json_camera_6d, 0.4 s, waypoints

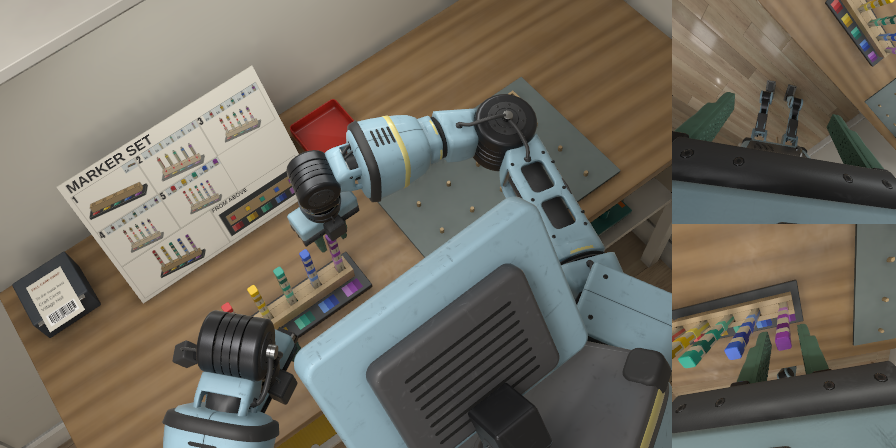R -8 25 1473, 13 45 88, 82 -55 16, 32. L -83 228 1096, 13 45 88, 44 -82 36, 110. Base. Camera 1481, -13 -46 -88
{"right": {"position": [-0.008, 0.025, 1.473], "rotation": [-0.563, -0.701, 0.437, 0.816, -0.554, 0.164], "gripper": 0.032}, "left": {"position": [-0.083, 0.228, 1.096], "rotation": [-0.891, -0.338, 0.302, 0.435, -0.824, 0.362], "gripper": 0.110}, "base": [0.000, 0.000, 0.000]}

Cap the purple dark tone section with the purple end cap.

{"right": {"position": [-0.011, 0.016, 1.453], "rotation": [-0.563, -0.702, 0.436, 0.816, -0.554, 0.164], "gripper": 0.032}, "left": {"position": [-0.083, 0.228, 1.096], "rotation": [-0.891, -0.338, 0.302, 0.435, -0.824, 0.362], "gripper": 0.110}, "base": [0.000, 0.000, 0.000]}
